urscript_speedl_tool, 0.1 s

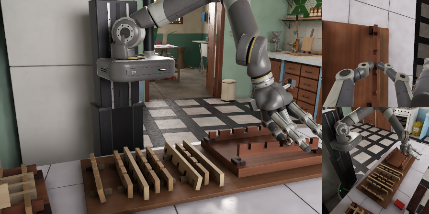R 364 315 819, 40 91 -6, 27 -18 -95, 5, tips 0 -16 175, 30 126 156, 0 13 178, -30 126 156. Base. Camera 415, 0 26 97, 100 0 0

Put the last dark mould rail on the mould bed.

speedl(in_tool([-0.002, -0.021, -0.002, 0.00, 0.00, 0.00]), a=5)
rq_move(255)
set_thumb([0.000, 0.000, 0.000])
set_index([0.000, 0.000, 0.000])
set_middle([0.000, 0.000, 0.000])
set_ring([0.000, 0.000, 0.000])
set_base([0.000, 0.000, 0.00])
